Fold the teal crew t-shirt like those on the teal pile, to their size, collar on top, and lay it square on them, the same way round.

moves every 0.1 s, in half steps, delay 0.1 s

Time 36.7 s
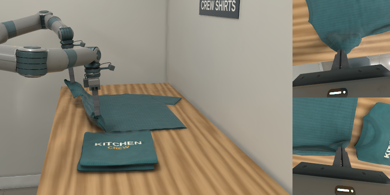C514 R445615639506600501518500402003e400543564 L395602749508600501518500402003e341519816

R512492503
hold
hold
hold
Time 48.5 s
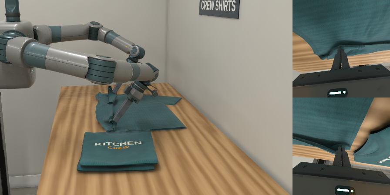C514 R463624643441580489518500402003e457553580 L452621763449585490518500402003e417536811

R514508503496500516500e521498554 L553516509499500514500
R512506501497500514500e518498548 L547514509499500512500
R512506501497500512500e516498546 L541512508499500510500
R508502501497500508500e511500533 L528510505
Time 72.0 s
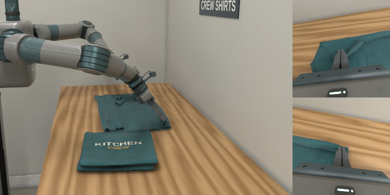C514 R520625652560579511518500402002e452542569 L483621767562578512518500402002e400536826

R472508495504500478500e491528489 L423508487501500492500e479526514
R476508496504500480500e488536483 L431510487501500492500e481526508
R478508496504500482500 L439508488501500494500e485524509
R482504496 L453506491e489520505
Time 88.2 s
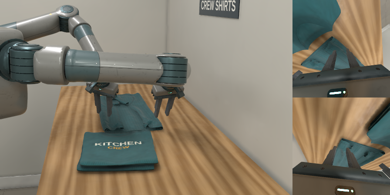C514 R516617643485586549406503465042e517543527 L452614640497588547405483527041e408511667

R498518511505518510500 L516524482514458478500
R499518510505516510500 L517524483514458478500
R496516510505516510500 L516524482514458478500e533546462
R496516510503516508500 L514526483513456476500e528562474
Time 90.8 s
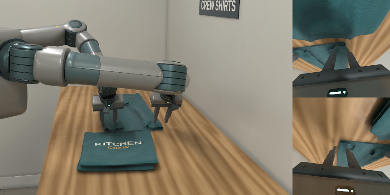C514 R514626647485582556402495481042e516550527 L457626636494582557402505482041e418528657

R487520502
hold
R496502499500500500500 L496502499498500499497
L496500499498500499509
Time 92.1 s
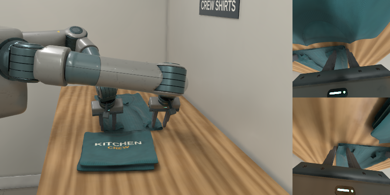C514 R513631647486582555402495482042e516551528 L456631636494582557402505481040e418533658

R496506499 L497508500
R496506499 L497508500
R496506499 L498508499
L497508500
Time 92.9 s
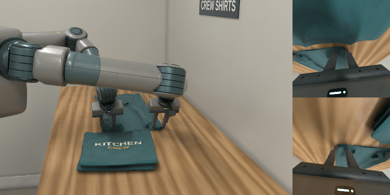C514 R512632647485582556402495482036e516552528 L456632636494582558402506481034e418535658

R493506499 L502506501
R493506499498500499492 L503506503499500502495
R490504499 L504506501
R491504498498500499496 L504506501499500502495
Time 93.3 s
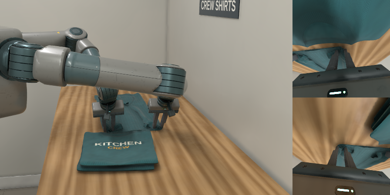C514 R511632647485582556402495482023e516552528 L457632636493582558402505481024e418535658

R489506498 L506506502
R491506498498500499494 L504504501497502500495
R489504498 L506506502
R491506498498500499496 L504506501497500500495
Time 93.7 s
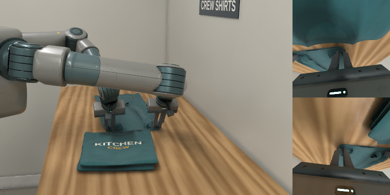C514 R510632647486582556402495482014e516552528 L458632637493582557402505481014e418535657

R489506498 L506506502
R490506496500500500496 L504506501500500500496
R489506498 L506504502
R490506496 L506506502
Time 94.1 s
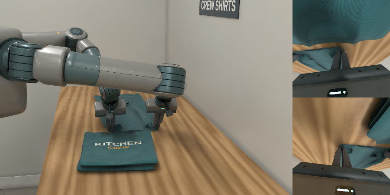C514 R509632647486582556402495482006e516552528 L459632637493582557402505481006e418535657

R490506496 L507506501
R490506496 L507506501
L504504501497500500490
hold
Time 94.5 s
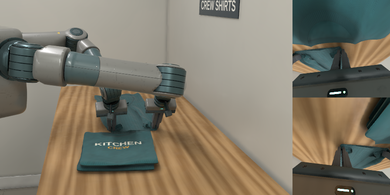C514 R508632647486581556402495482006e516552527 L460632637493581558402505481005e419535657

L500506500
hold
hold
R493492505493498499500 L498492506494502498500
R492476512489498498500 L497476513490502496500
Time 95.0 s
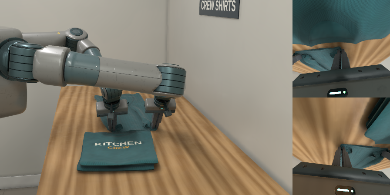C514 R508632647486581556402495482006e516552527 L460632637493582557402505481005e419535657

R490460521481498497500 L494460522484502497500
R491444529480498496490 L492446528480502496500
R491436532476498495500 L489436531478502494500
R490434533474498496500 L490434533477502493500
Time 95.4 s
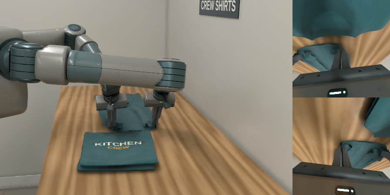C514 R507626650486586549402495482005e516548533 L460626640495586550402505482005e415531663

R490432536471498496500 L490434536474502493500
R490432539470498495500 L490434542471502494500
R490432542469498497500 L490434542470502492500
R489432543467498495500 L489432543470502492500
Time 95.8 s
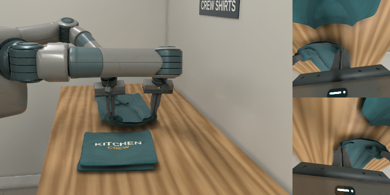C514 R506617655487593535402494482005e515540545 L459617646499592538402506482005e405524675

R489434543467498495500 L489434543470502492500
R487438542468496494500 L489438543470502492500
R489442541470496495500 L490442542470502492500
R487448539471498496500 L490448542471502491500
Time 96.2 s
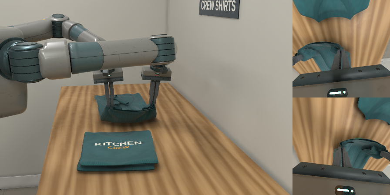C514 R505607662489598519402493481005e510532562 L457607652503597523402507482005e393520687

R490452536474498496500 L491454537472502492500
R490458533474498496500 L491460535474502493500
R492464530477498496500 L492466530478502494500
R493470526481498497500 L492472528481502494500
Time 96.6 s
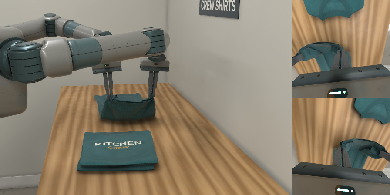C514 R504600668490599505402491481005e502527578 L456600658507599508402508482005e381520696

R493480518487500497500 L493480518
hold
hold
hold
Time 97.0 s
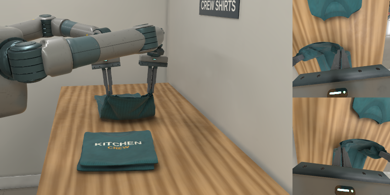C514 R503597671492600497402491482005e495525587 L455597661509600501402509482005e375521700

L500498497
hold
R498498499
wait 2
L498498496
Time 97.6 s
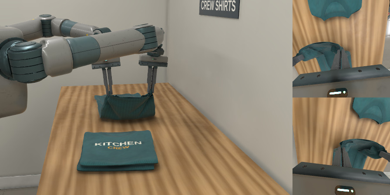C514 R503597671492600497402491482005e495525588 L456597661509600501402509482005e375521700

hold
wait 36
R498498496 L500500497
L500500494 B501501500
R498498493 B502502500
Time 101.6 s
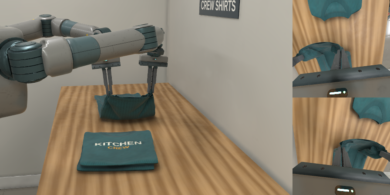C514 R503597671492600497402491482005e495525588 L456597661509600501402509482005e375521700

R498498490 L499498492 B502503500
R499498489 L499498492 B502503500
R500498484 L499498486 B503504500
R500496482 L500496482 B504505500
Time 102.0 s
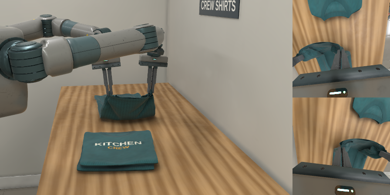C514 R503598671492600497402492482005e495525588 L456598661509600501402509482005e375521701

R501498480 L501498480 B505506500
R500498479 L501498480 B505506500
R500498476 L501498477 B506507500
R501498474 L501498474 B506508500
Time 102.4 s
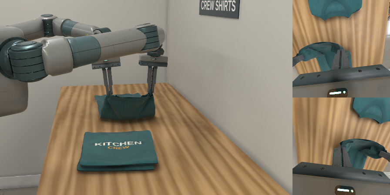C514 R503597671492600497402492482005e497525588 L456597662509600502402509482005e376521703

R501496472 L502498470 B507509500
R502498470 L501498469 B507509500
R502498467 L502498467 B507509500
R500498466 L502498467 B508510500
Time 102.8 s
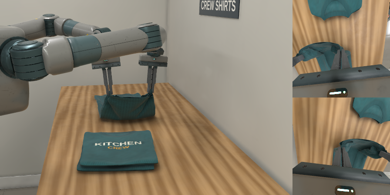C514 R503597672492600498402492482005e499524588 L456597662509600502402509482005e378521706

R503496463 L503498463 B508511500
R502496462 L502498462 B509511499
R502498462499500502500 L502498462 B509511499
R501498459 L501498459 B510512500
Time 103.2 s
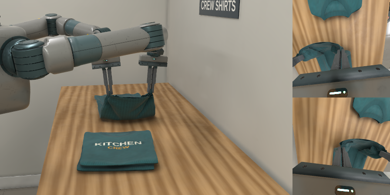C514 R503597672492600498402492482005e501524588 L456597662509600502402509482005e380520709

R503498457 L504498459 B510513500
R503498457 L503498457e525496480 B510513500
R504498456e516494463 L503498457e525494477 B510513500
R504498453 L502498454 B511513500
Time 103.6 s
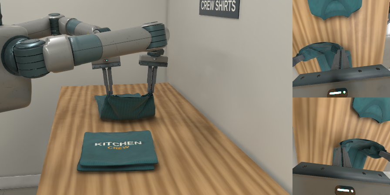C514 R503597672491600497402491482005e503523588 L456597662509600502402509482005e383520713

R502496452 L504498453 B511514500
R504496453 L504498453 B511514500
R504498453 L504498453 B511514500
R502498452 L502498452 B512514500
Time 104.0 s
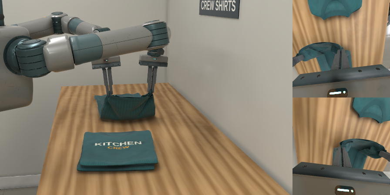C514 R503597672491600497402491482005e505522589 L456597662509600502402509482005e386519717

R503498450 L503498450 B512515500
R502498452 L503498450 B512515500
R502498452 L502498452 B511515500
R502496452 L502498452 B511514500
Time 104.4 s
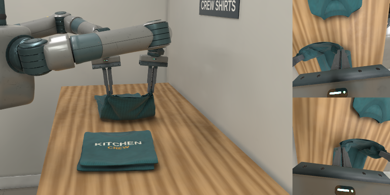C514 R503598672491600497402491482005e507522589 L456597663509600502402509482005e390518720

R503498450 L502498452 B511514499
R503496450 L503498450 B512514499
R503498450 L505498451 B511515500
R502498454 L504498453 B511514500
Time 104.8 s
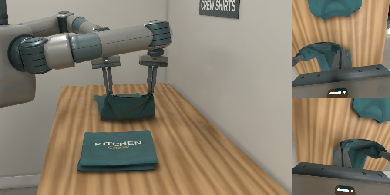C514 R503597672491600497402491482005e508522589 L456597662509600502402509482005e393518723

R501498453 L502498454 B511514500
R501496453 L501498453 B511513500
R504498453 L502498454 B511513500
R503498457 L501498456 B510513500
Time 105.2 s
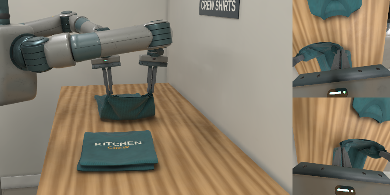C514 R503597672491600497402491482005e508522589 L456597663509600502402509482005e396518726

R503498457 L503498457 B510513500
R501498459 L501498459 B509512500
R500496460 L503496460 B509512500
R503498460 L504498461 B509511500
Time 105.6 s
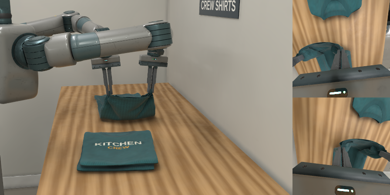C514 R503597672491600497402491482005e508522589 L455597662509600502402509482005e399517728

R502498464 L503498463 B509511500
R502498464e501498472 L500498466 B508510500
R502498467 L500498466 B508510500
R501496469 L498498469 B507509500
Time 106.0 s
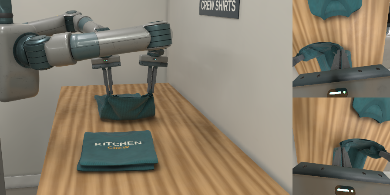C514 R503598672491600497402491482005e508522589 L456597662509600502402509482005e401517730

R499496470 L499498470 B507508500
R499498473 L501498474 B506508499
R501498474 L501498474 B506507499
R501498477 L500498479 B505506500
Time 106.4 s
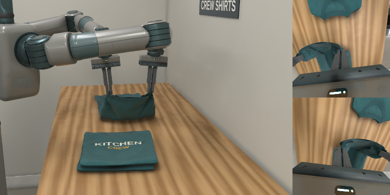C514 R503597672491600497402491482005e507522589 L456597662509600502402509483005e403517731

R498496480 L498498480 B504505501
R499496483 L500498482 B504505500
R497496485 L499498483 B503505500
R498498487 L498498487 B503504500
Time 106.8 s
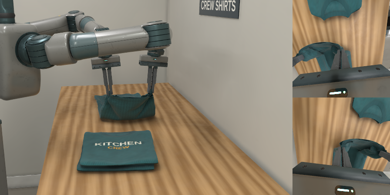C514 R503597671491600497402491482005e507522588 L456597662509600502402509483005e404517732

R498498490 L498498490 B502503500
R498498493
R498498493 L500498494
hold
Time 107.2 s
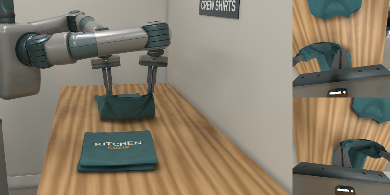C514 R503597671491600497402491482005e506522588 L456597662509600501402509483005e405517732

hold
hold
hold
hold
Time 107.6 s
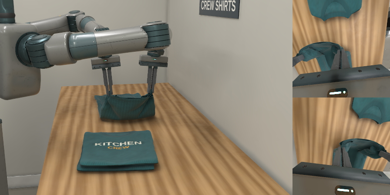C514 R503597670491600497402491482005e506523588 L456597661509600502402509483005e405517731

hold
B503504500
B508511500
B514521500
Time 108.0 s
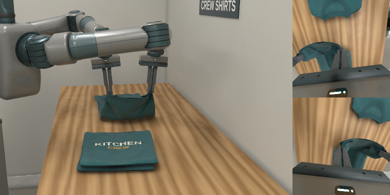C514 R503597671491600497402491482005e506523588 L456597661509600502402509483005e405517732

B520531500
B526539500
B532546500
B535551500
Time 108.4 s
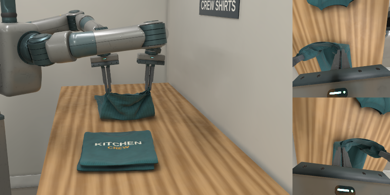C514 R500597687491600497402491482005e503522602 L452597678509600502402509483005e402517746

B538555499
B539557499
B540558500
B540558500
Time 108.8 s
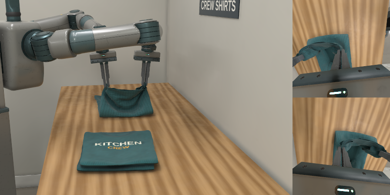C514 R495598714491600497402491483005e498523627 L447597704509600502402509483005e397517771

B539557500
B537554500
B533548500
B529541500
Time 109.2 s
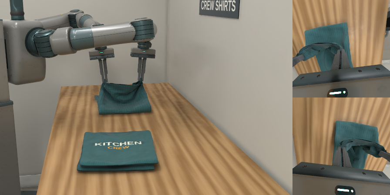C514 R489598741491600497402491483005e493523655 L442597732509600501402509483005e392517799

B523534500
B518526500
B511517500
B505508500
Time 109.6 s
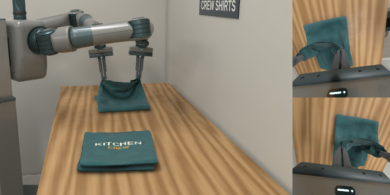C514 R486597756491600497402491483005e489523672 L439597747509600501402509483005e389517816

hold
hold
hold
hold
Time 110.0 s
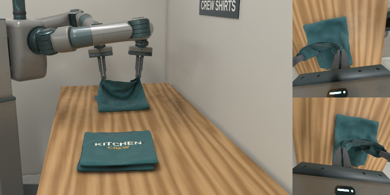C514 R486597757491600497402491483005e489523674 L439597747509600502402509483005e388517818

hold
hold
hold
hold
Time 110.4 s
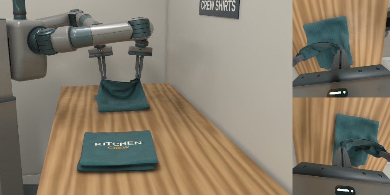C514 R486598758491600497402491483005e489523675 L438597748509600501402509483005e388517819

hold
hold
hold
R495504509493500499500 L494504510493500499500
R494510519487498497500 L492510519487500497500
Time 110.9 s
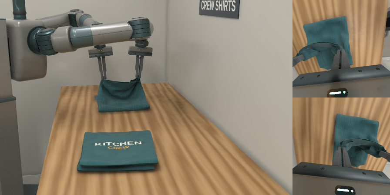C514 R486597757491600497402491483005e489523675 L438597748509600502402509483005e388517818

R490518531480498496500 L490518531480502496500
R489522541474496494500 L489524541473502495500
R487528546471496494500 L487530546470502495500
R488532548467496493500 L485532548466502494500
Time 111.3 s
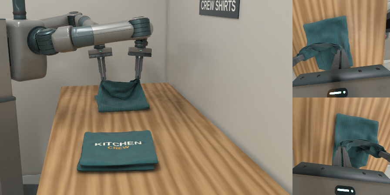C514 R485600761493599489402491483005e489522684 L438600752511599493402509483005e384522826

R487536549465496491500 L484536549463502494500
R487540552462496492500 L484540552461502493500
R484542555462494492500 L484544555461502493500
R486544556461494490500 L483546557460502492500
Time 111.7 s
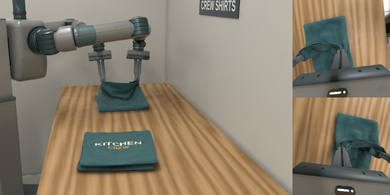C514 R484606768496596471402491482005e486523704 L436605759513596475402509482005e373534841

R484546555461494490500 L482548555460504492500
R486546554461496490500 L483548554460504492500
R484546552462496492500 L484548552461504493500
R485546551464496493500 L485548548462502492500
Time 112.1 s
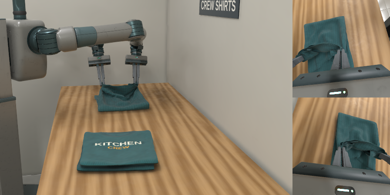C514 R482613777501587451402491482005e479529728 L434612768516588455402509482005e358550853

R487546546467496493500 L488546545465502491500
R488544542470496492500 L487546539468502494500
R489538535472496492500 L489540535473502495500
R488532529477496493500 L490536531477502496500
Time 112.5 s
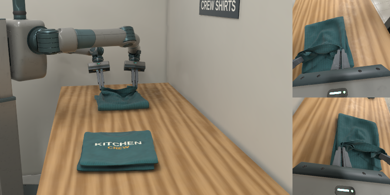C514 R480620785505577436402491482005e467539747 L432620775518577439402509482005e345564857

R492520519 L493524520483500496500
R494510510491498498500
hold
L500498497500500500500
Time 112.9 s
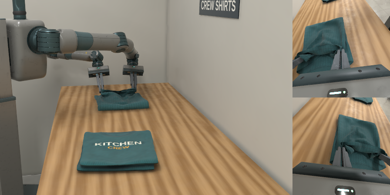C514 R479624789508569428402492481005e457547758 L431625779520569431402509481005e339573858

L500498497
hold
hold
R498498496
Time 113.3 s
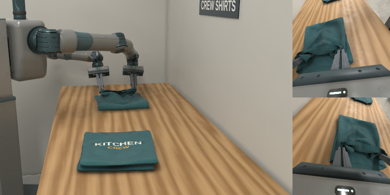C514 R479625789508569428402492481005e456548759 L431625779520569430402509481005e339573858

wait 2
R497502500 L497502503
R496506505502502501500 L496504507500502500500
R494510510 L495510515
R494512513 L494512519497502500500
